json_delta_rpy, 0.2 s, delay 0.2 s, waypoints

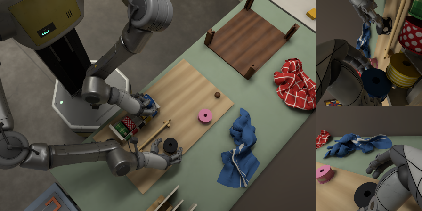R 731 19 62, -19 74 -64, 97 25 0, 72, tips 11 7 134, 25 95 136, 7 94 135, -11 43 71. L 547 67 112, 4 74 -67, -100 0 -5, 53, tips 13 -14 134, 26 -84 135, 7 -82 136, -11 -46 61. Base. Camera 849 -164 1093, -25 24 -94, 69 72 0

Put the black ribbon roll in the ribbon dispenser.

{"right": {"position": {"x": -0.3, "y": 0.9, "z": -23.2}, "grip": 0.62, "thumb": {"thumb_x": 1.0, "thumb_y": 3.9, "thumb_z": 0.0}, "index": {"index_x": 0.0, "index_y": -3.8, "index_z": 0.0}, "middle": {"middle_x": 0.1, "middle_y": -4.9, "middle_z": 0.0}, "ring": {"ring_x": 0.0, "ring_y": 0.1, "ring_z": -0.9}}, "left": {"position": {"x": 1.2, "y": 0.2, "z": -19.9}, "rotation": {"roll": -0.6, "pitch": -0.1, "yaw": -0.1}, "grip": 0.38, "thumb": {"thumb_x": 1.0, "thumb_y": -15.8, "thumb_z": -2.3}, "index": {"index_x": -0.7, "index_y": 8.5, "index_z": -1.0}, "middle": {"middle_x": -0.3, "middle_y": 7.4, "middle_z": -2.5}, "ring": {"ring_x": 0.0, "ring_y": 0.4, "ring_z": -0.1}}, "base": {"forward": 0.6, "left": -0.4, "turn_left": 0.0}}
